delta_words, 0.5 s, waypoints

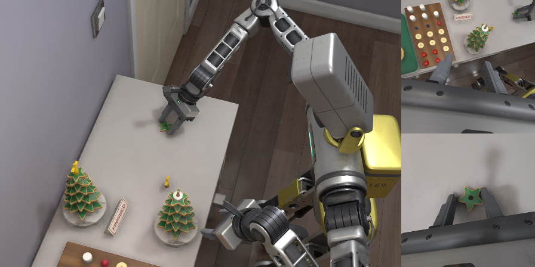R -17 1547 1043, -48 82 -31, -53 0 85, 46. L 107 1206 548, -43 82 38, 66 0 75, 55. Base. Camera 1564, 5 84 55, 100 -6 0

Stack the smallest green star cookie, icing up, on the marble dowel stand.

R tipaway 0 close 6 L right 0 B500500500
